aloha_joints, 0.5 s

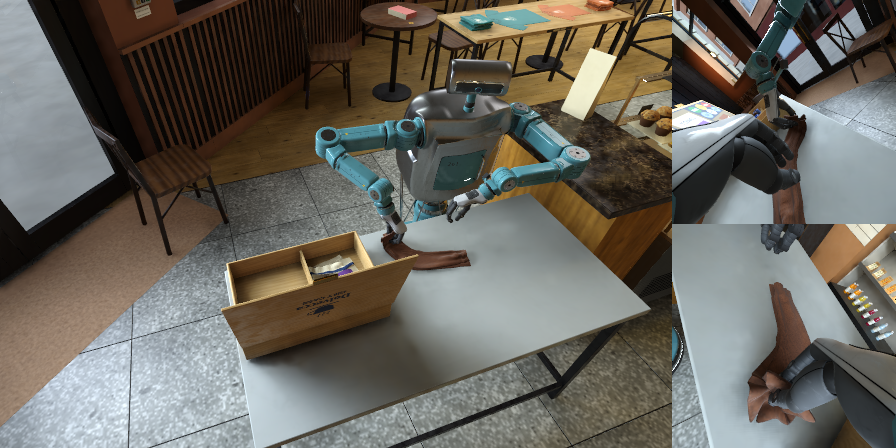R joints 87 100 -89 133 81 -52 2, 364 -368 41, -18 -11 -98, 82 53 -21, 1, tips 15 34 126, 20 50 126, 4 50 126. L joints 98 14 -91 107 83 -38 3, 395 -141 118, -1 -24 -97, 2 97 -24, 15, tips 15 -32 125, 21 -62 125, 4 -62 126. Torso joints 197. Base. Camera 1330 -827 1162, -69 17 -70, 25 97 -2
[1.718, 0.247, -1.590, 1.871, 1.443, -0.670, 0.049, 0.16, 0.015, -0.032, 0.125, 0.021, -0.062, 0.125, 0.004, -0.062, 0.126, 1.519, 1.739, -1.560, 2.318, 1.405, -0.907, 0.034, 0.01, 0.015, 0.034, 0.126, 0.020, 0.050, 0.126, 0.004, 0.050, 0.126, 0.197, 0.000, 0.000, 0.000]

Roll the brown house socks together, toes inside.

[1.718, 0.248, -1.590, 1.871, 1.444, -0.670, 0.048, 0.16, 0.015, -0.032, 0.125, 0.021, -0.062, 0.125, 0.004, -0.062, 0.126, 1.544, 1.529, -1.487, 2.233, 1.416, -1.212, 0.151, 0.00, 0.018, 0.064, 0.114, 0.019, 0.032, 0.117, 0.005, 0.042, 0.121, 0.197, 0.000, 0.000, 0.000]
